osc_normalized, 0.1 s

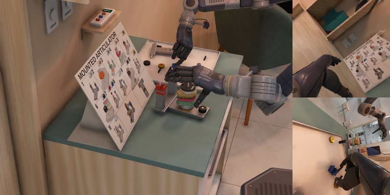R 595 -204 46, 46 21 -86, -41 91 1, 22, tips 15 21 124, 15 73 125, 6 44 74, -10 40 66, -22 39 60. L 532 386 278, 65 -17 -74, -71 19 -68, 96, tips 15 12 123, 21 -106 124, 4 -106 125, -13 -107 122, -28 -104 102. Base. Camera 493 1594 1054, 10 -82 -56, -99 -14 3

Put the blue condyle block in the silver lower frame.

[0.000, 0.007, 0.000, 0.000, 0.000, 0.000, 0.54, 0.000, 0.000, 0.000, 0.000, 0.000, 0.000, 0.000, 0.000, 0.000, 0.000, 0.000, 0.000, 0.000, 0.000, 0.000, 0.000, 0.000, 0.000, 0.000, 0.000, 0.000, -1.00, 0.000, 0.000, 0.000, 0.000, 0.000, 0.000, 0.000, 0.000, 0.000, 0.000, 0.000, 0.000, 0.000, 0.000, 0.000, 0.000, 0.000, 0.000]
